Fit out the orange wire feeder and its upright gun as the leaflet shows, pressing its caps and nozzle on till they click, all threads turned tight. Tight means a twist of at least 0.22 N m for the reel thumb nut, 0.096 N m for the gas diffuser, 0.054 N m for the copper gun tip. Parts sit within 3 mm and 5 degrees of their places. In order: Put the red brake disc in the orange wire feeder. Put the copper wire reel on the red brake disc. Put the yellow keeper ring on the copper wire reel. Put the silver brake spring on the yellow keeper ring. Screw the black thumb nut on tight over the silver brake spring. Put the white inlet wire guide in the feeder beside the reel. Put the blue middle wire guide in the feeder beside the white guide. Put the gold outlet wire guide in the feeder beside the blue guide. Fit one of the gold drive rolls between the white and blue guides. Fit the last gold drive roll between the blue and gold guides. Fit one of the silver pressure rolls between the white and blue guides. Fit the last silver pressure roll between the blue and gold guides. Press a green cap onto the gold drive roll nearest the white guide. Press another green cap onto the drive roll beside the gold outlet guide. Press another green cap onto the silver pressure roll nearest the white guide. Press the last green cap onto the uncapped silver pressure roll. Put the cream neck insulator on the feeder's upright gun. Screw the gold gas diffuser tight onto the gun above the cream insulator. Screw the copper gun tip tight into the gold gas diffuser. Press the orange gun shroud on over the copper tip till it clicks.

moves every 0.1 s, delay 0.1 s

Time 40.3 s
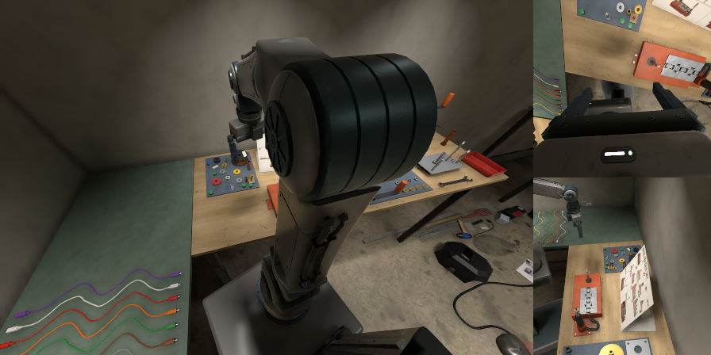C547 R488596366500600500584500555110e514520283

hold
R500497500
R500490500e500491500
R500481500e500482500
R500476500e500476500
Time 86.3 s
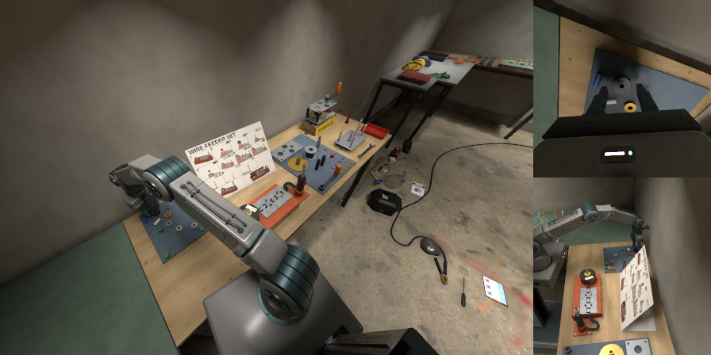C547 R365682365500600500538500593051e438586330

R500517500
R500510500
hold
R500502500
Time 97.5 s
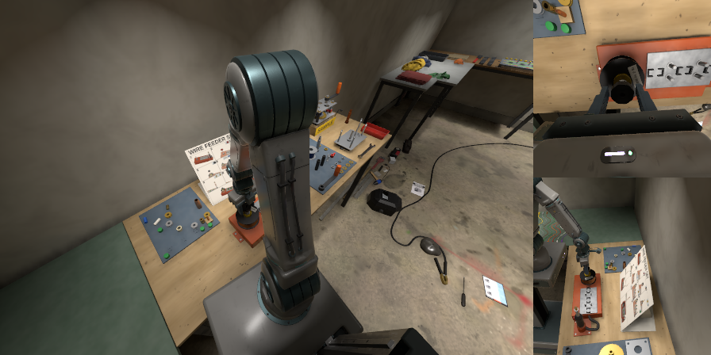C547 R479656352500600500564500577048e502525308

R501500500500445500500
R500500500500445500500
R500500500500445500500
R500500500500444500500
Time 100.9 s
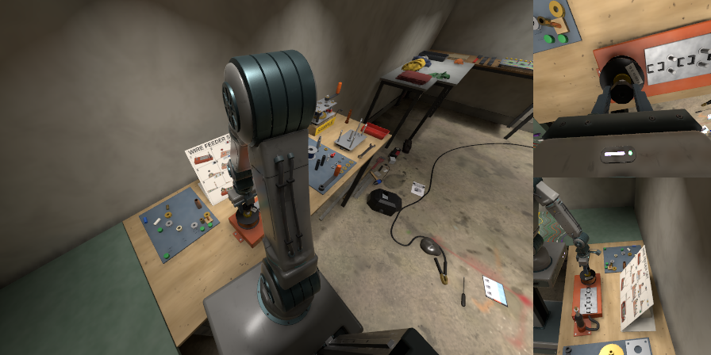C547 R479656352500600500586500551039e501525308

R500500500500557500500
R500500500500556500500
R500500500500556500500
R500500500500557500500
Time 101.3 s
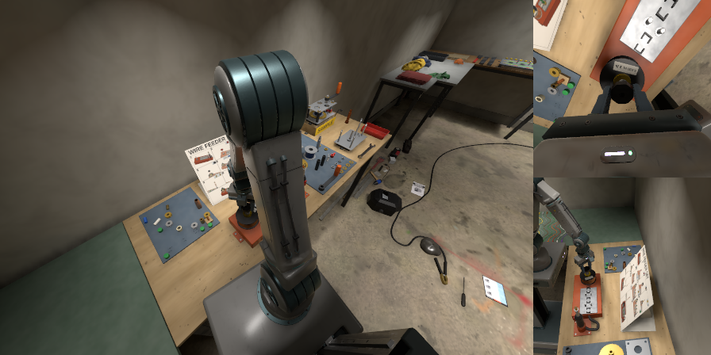C547 R479656352500600500597500476039e498525306

R500500500500557500500
R500500500500556500500
R500500500500556500500
R500500500500557500500
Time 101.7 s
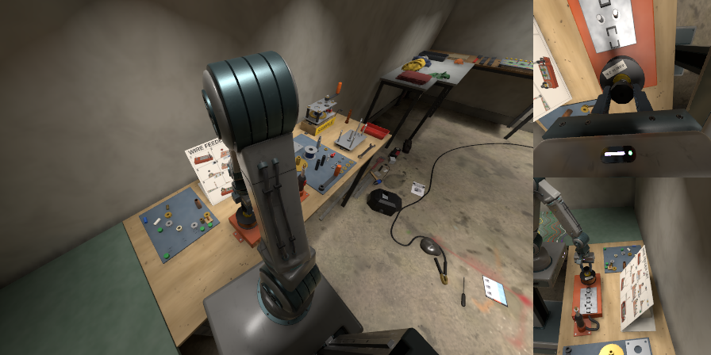C547 R479656352500600500551500414039e496525305

R500500500500557500500
R500500500500556500500
R500500500500556500500
R500500500500556500500
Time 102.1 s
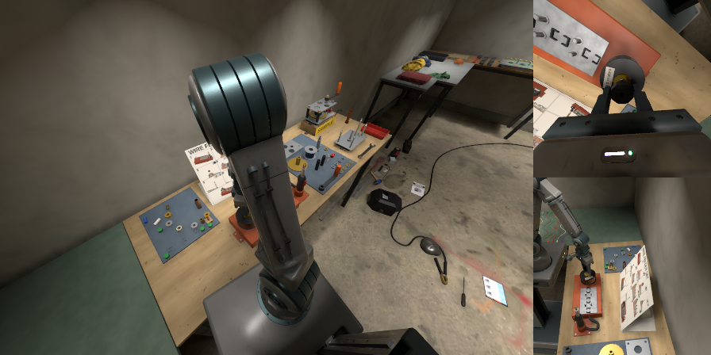C547 R479656352500600500475500403039e492525304

R500500500500556500500
R500500500500553500500
R500499500500535500500
R500499500500515500500
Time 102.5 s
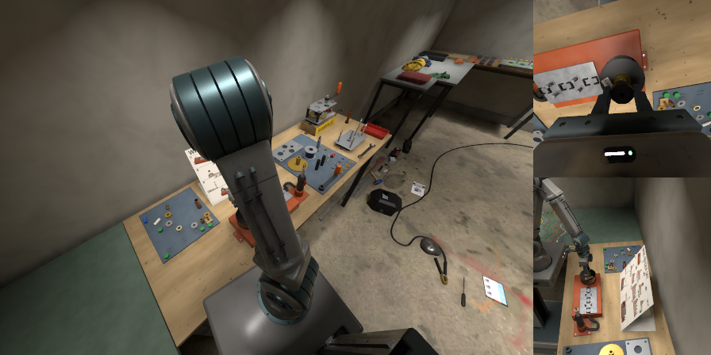C547 R479656352500600500416500446039e488526302

hold
hold
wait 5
R500498500500500500510
R500498500500500500509
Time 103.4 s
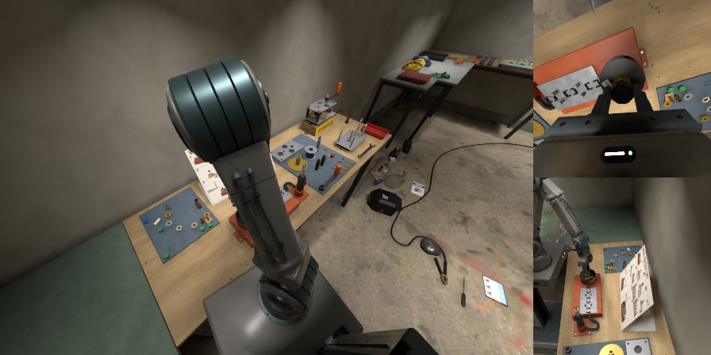C547 R479656352500600500413500451039e487526301

hold
hold
R500501500500495500500
R500500500500488500500
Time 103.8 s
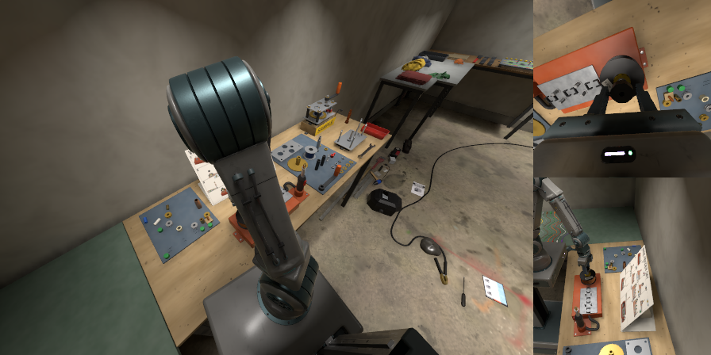C547 R479656352500600500413500451048e488526301

R500500500500475500500
R500500500500459500500
R501500500500448500500
R500500500500445500500
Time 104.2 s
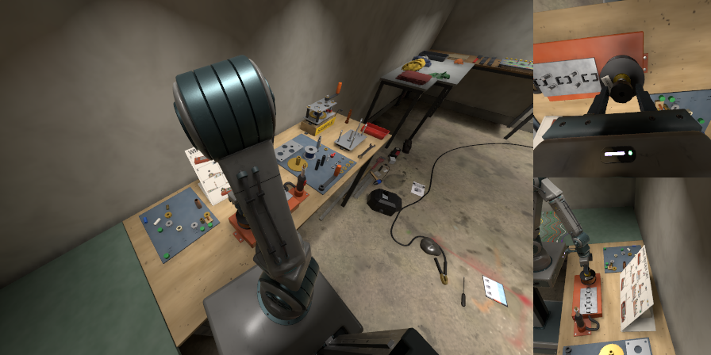C547 R479656352500600500434500425048e490525302

R500499500500444500500
R500500500500444500500
R500500500499443500500
R500500500499444500500
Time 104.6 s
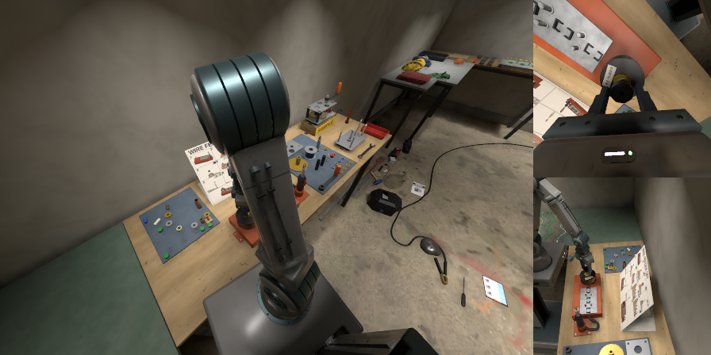C547 R479656352500600501506501400048e493525304

R500500500500444500500
R500500500500444500500
R501500499500443500500
R500499500500443500500
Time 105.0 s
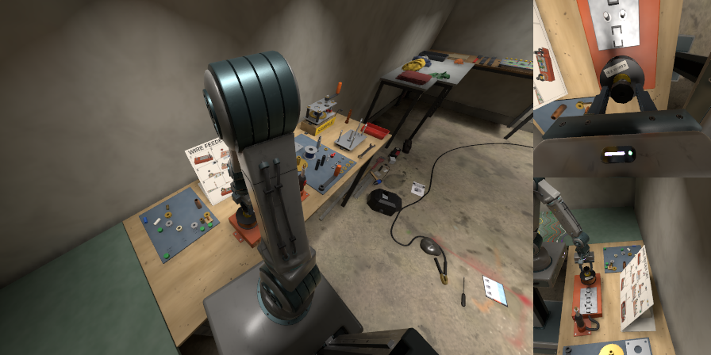C547 R479656352500600500574500433048e496525305

R500500500500444500500
R500500500500444500500
R500500500500444500500
R500500500500444500500
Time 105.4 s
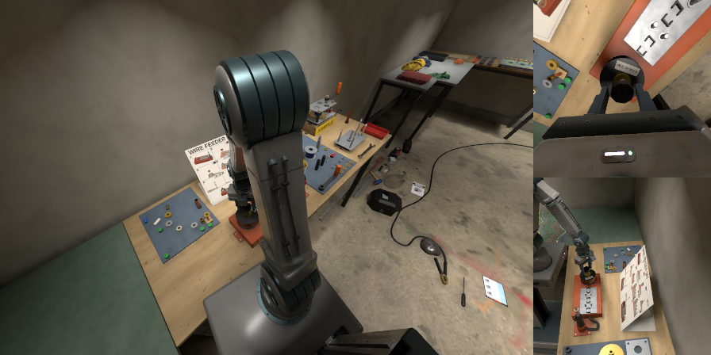C547 R479656352500600500600500506048e499525306

R500500500500444500500
R500500500500443500500
R500500500500443500500
R501500500500444500500
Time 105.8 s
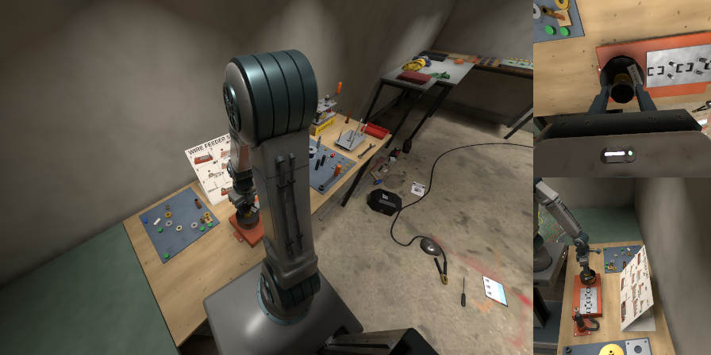C547 R479656352500600500567500575048e502524307

R500500500500444500500
R500500500500444500500
R500500500500443500500
R500500500500443500500
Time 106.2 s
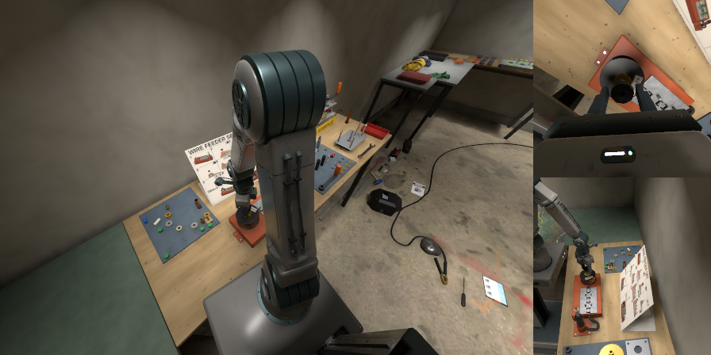C547 R479656352500600500494500600048e504525309

R500500500500444500500
R500500500500444500500
R500500500500444500500
R500500500500444500500
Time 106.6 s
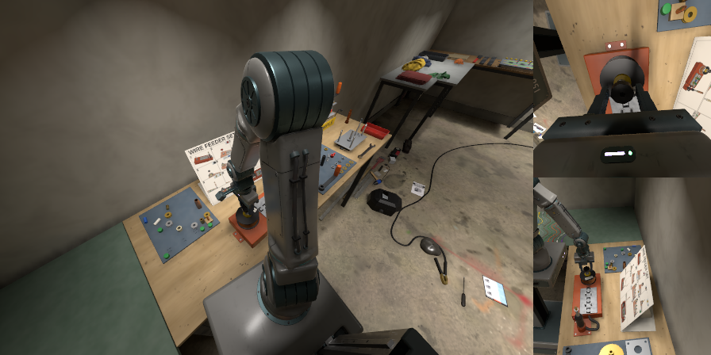C547 R479656352500600500425500567048e507525310

R500500500500455500500
R500500500500476500500
hold
R500500500
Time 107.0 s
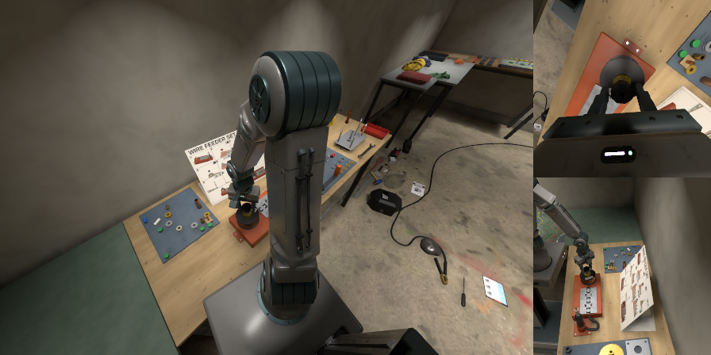C547 R479656352500600500401500513048e509525311

R500500500500500500487
hold
hold
hold
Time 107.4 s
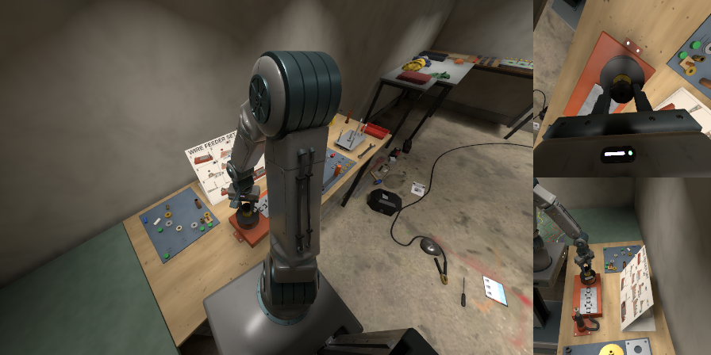C547 R479656352500600500401500512038e509525311

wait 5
R500501500
hold
hold
R500501500500508500500
R500502500500518500500
R500502500500534500500
R500502500500548500500
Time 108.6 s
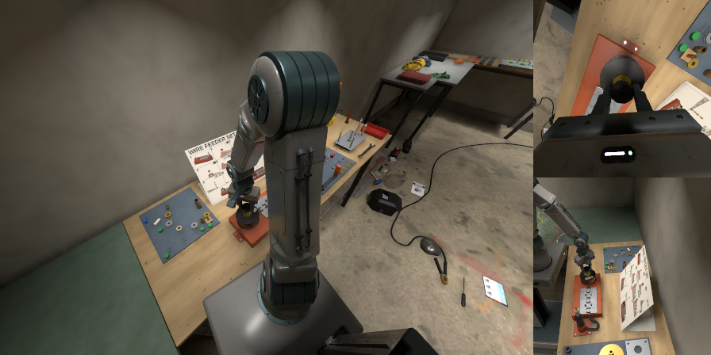C547 R479656352500600500404500528038e508525311

R500502500500556500500
R500502500500557500500
R500502500500557500500
R500502500500557500500
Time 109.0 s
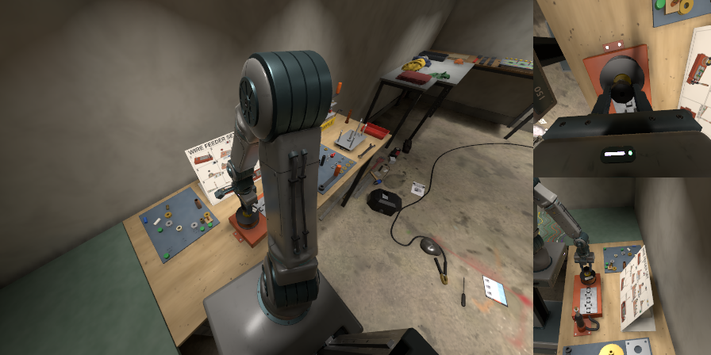C547 R479656352500600500448500586038e506525310

R500502500500557500500
R500502500500558500500
R500502500500558500500
R500502500500558500500
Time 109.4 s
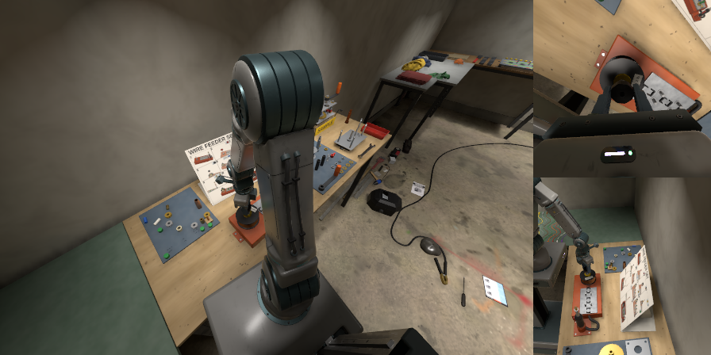C547 R479656352500600500524500597038e503525309

R500502500500557500500
R500502500500557500500
R500502500500557500500
R500502500500558500500
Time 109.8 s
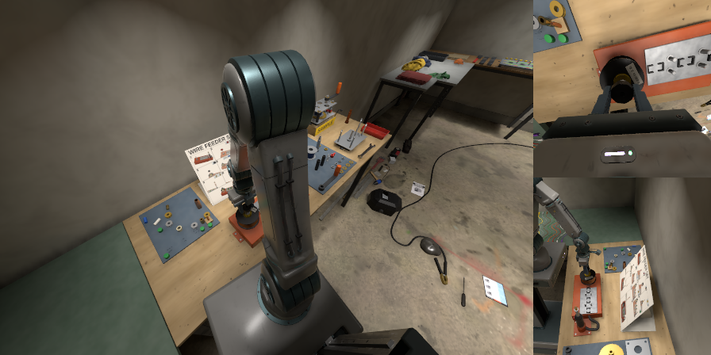C547 R479656352500600500586500552038e501525307

R500502499500558500500
R500502499500557500500
R500502499500557500500
R500502499500557500500
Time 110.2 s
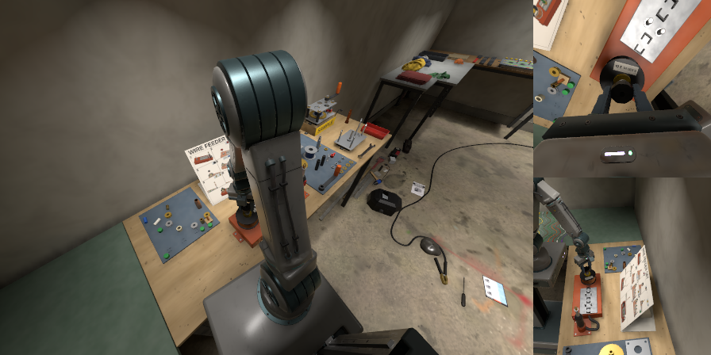C547 R479656352500600500597500476038e498525306

R500502499500558500500
R500502499500558500500
R500502499500557500500
R500502500500557500500
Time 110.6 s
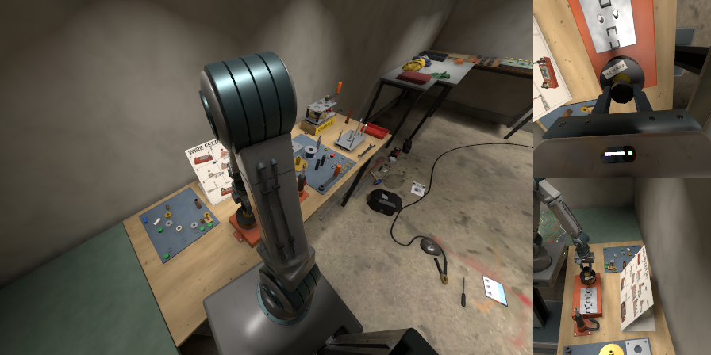C547 R479656352500600500551500414038e495525305

R500502500500557500500
R500502500500558500500
R500502500500558500500
R500502500500558500500
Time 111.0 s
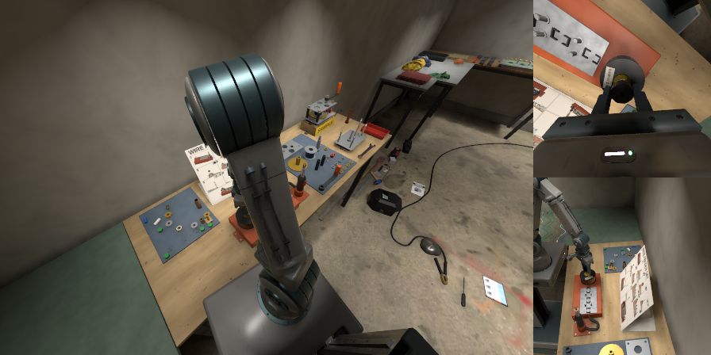C547 R479656352500600500475500403038e491525303

R500502500500557500500
R500502500500553500500
R500502500500535500500
R500502500500516500500
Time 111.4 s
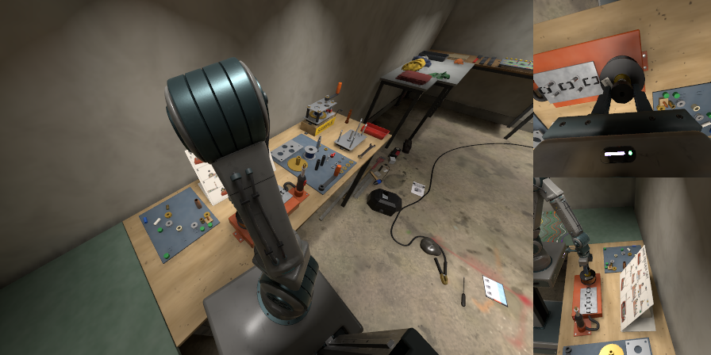C547 R479656352500600500417500445038e487526301

hold
hold
R500500500
hold
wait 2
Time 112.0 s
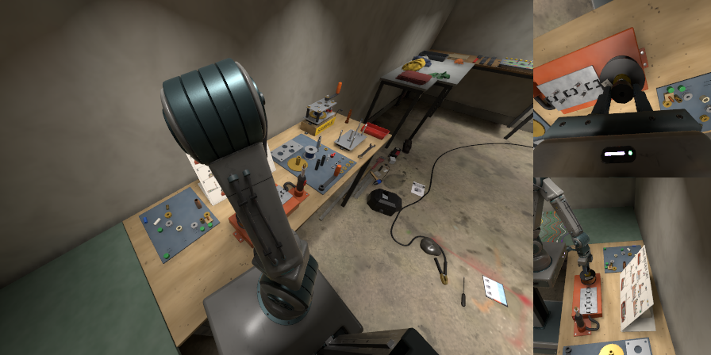C547 R479656352500600500413500451038e486526301

R500500500500500500510
hold
hold
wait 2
R500501500500494500500
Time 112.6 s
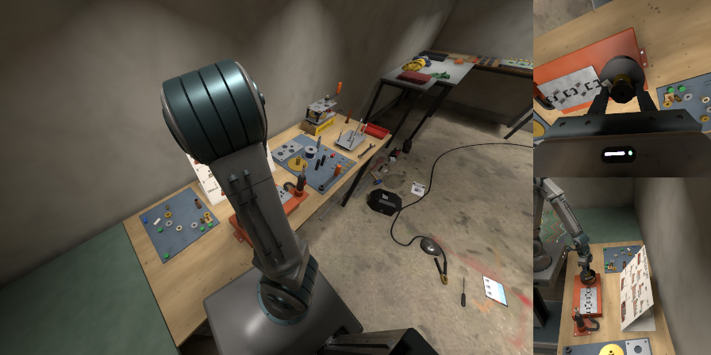C547 R479656352500600500413500451048e486526301

R500502500500485500500
R500502500500470500500
R500501500500455500500
R500500500500446501500
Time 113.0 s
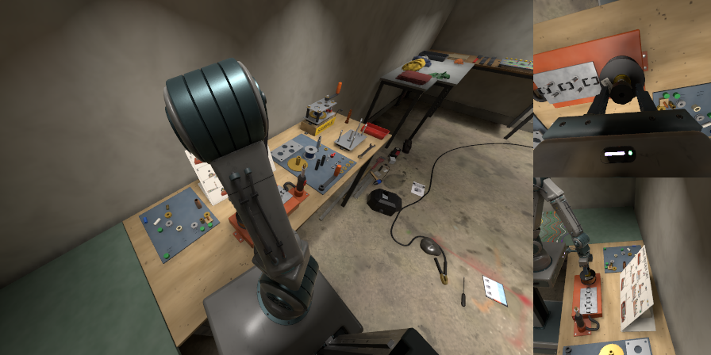C547 R479657352501600500425500434048e487526302

R500500500500444501500
R500500500500444500500
R500500500500444499500
R500500500500444500500
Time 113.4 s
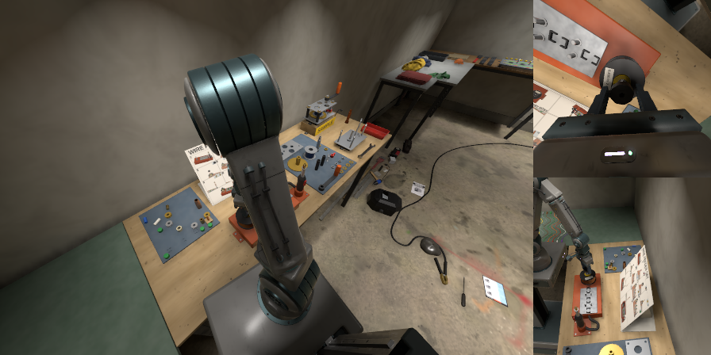C547 R479657352500600500492500400048e491525304

R500500500500444500500
R501500500500444500500
R500500500500444500500
R500500500499444500500
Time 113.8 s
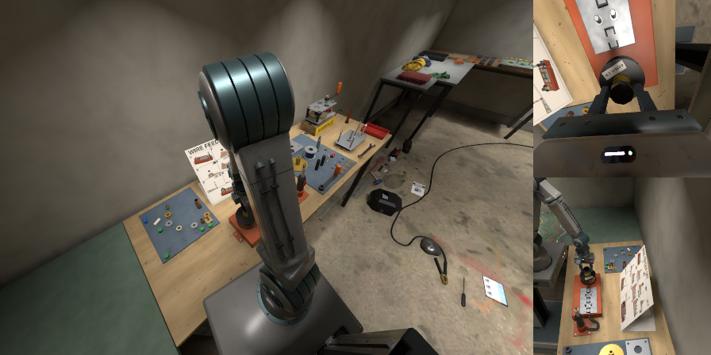C547 R479657352500600501564500423048e495525305

R500500500500443500500
R500500500500443500500
R500500500500444500500
R500500500500444500500
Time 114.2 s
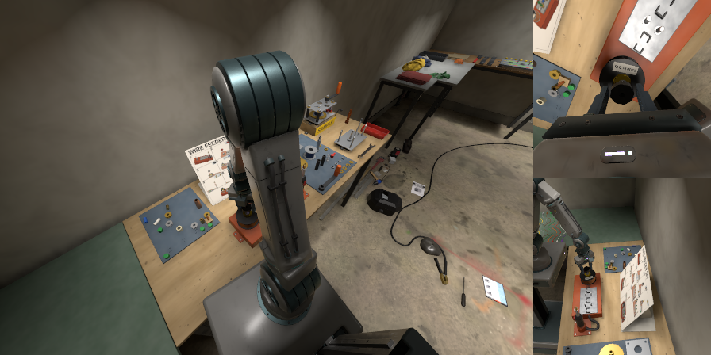C547 R479657352500600500600500492048e498525307

R500500500500444500500
R500500500500444500500
R500500500500444500500
R500500500500444500500
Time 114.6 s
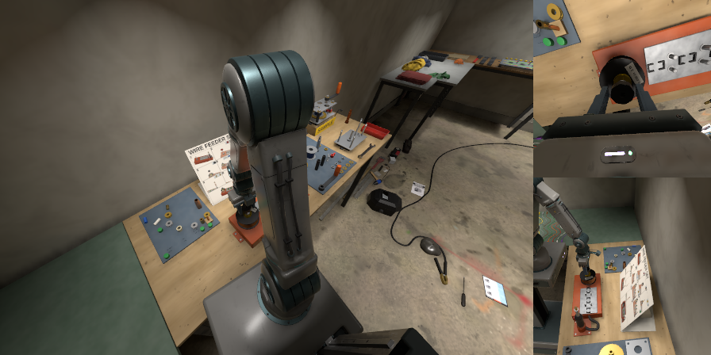C547 R479657352500600500577500564048e501525308

R500500500500444500500
R500500500500443500500
R500500500500443500500
R500500500500444500500
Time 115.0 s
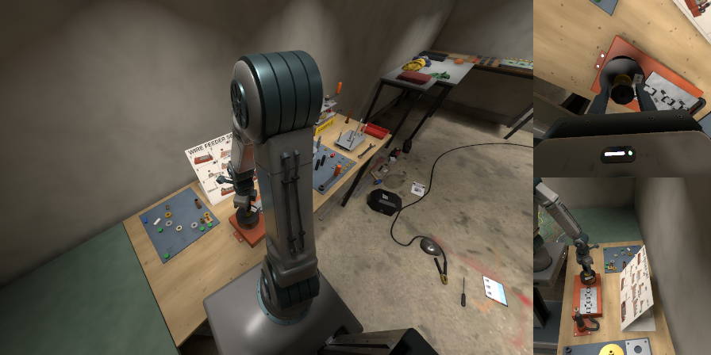C547 R479657352500600500509500600048e503525310

R501500500500444500500
R501500500500444500500
R500500500500444500500
R500500500500444500500
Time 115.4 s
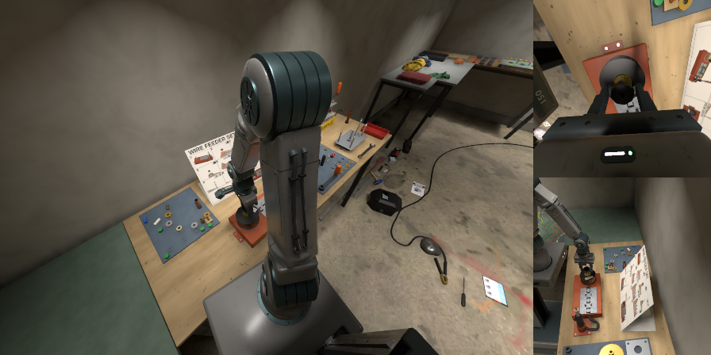C547 R479657352500600500436500577048e506525311

R500500500500445500500
R500500500500461500500
R500500500500482500500
hold
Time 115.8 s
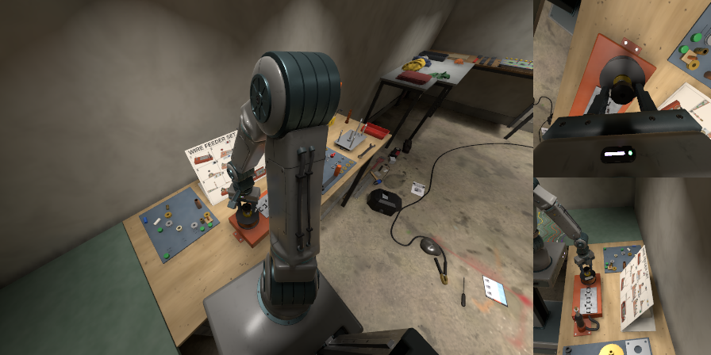C547 R479657352500600500401500517048e509525313

R500500500500500500487
hold
hold
hold
